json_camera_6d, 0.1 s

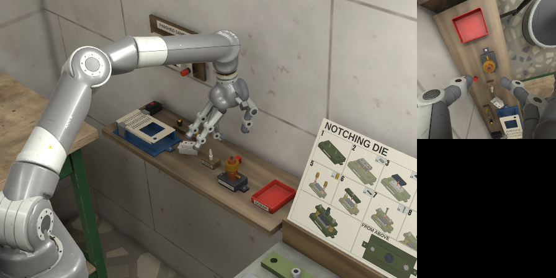R 70 -24 2018, 10 80 59, -91 31 -26, 54, tips 0 -40 176, 30 124 157, 0 37 178, -30 125 157. Base. Camera 1350, -6 -81 -58
{"arm": {"position": [0.070, -0.024, 2.018], "rotation": [0.395, 0.508, -0.766, -0.913, 0.312, -0.264], "gripper": 0.054, "thumb": [0.000, -0.040, 0.176], "index": [0.030, 0.124, 0.157], "middle": [0.000, 0.037, 0.178], "ring": [-0.030, 0.125, 0.157]}, "base": [0.000, 0.000, 0.000]}

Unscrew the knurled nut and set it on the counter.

{"arm": {"position": [0.070, -0.016, 2.029], "rotation": [0.214, 0.557, -0.802, -0.973, 0.191, -0.127], "gripper": 0.054, "thumb": [0.000, -0.040, 0.176], "index": [0.030, 0.124, 0.157], "middle": [0.000, 0.037, 0.179], "ring": [-0.030, 0.124, 0.157]}, "base": [0.000, 0.000, 0.000]}
